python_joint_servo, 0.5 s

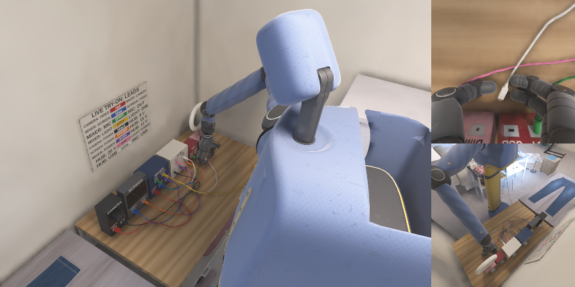R joints 52 80 -95 78 -46 0 17, 492 -853 3, 1 -3 -100, 32 95 -3, 25, tips 0 -24 159, 15 22 160, -15 25 161. Torso joints 913. Base. Camera 96 514 1234, 19 -76 -61, -96 -28 4
arm.servo_j([0.908, 1.395, -1.656, 1.353, -0.808, 0.004, 0.302])
arm.gripper.move(0.025)
arm.move_thumb(0.000, -0.024, 0.159)
arm.move_index(0.015, 0.022, 0.160)
arm.move_middle(-0.015, 0.025, 0.161)
torso.move(0.913)
base.move(0.000, 0.000, 0.000)

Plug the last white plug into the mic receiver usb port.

arm.servo_j([0.907, 1.384, -1.654, 1.308, -0.818, 0.023, 0.286])
arm.gripper.move(0.021)
arm.move_middle(-0.015, 0.018, 0.160)
base.move(0.000, 0.000, -0.001)
